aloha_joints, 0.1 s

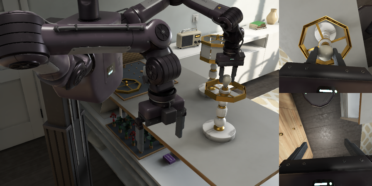R joints 159 54 -143 125 -78 33 -169, 383 -279 1121, 0 0 -100, 69 72 0, 110. L joints 127 43 -137 87 -71 27 -121, 540 330 1040, 0 0 -100, -93 -38 0, 42. Torso joints 765. Base. Camera 519 -871 1594, -27 83 -48, 95 31 -1
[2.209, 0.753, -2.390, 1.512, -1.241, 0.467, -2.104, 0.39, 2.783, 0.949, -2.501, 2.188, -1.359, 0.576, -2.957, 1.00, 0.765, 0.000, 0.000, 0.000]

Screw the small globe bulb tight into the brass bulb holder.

[2.217, 0.751, -2.405, 1.519, -1.231, 0.473, -2.552, 0.30, 2.782, 0.949, -2.501, 2.189, -1.358, 0.576, -2.956, 1.00, 0.765, 0.000, 0.000, 0.000]
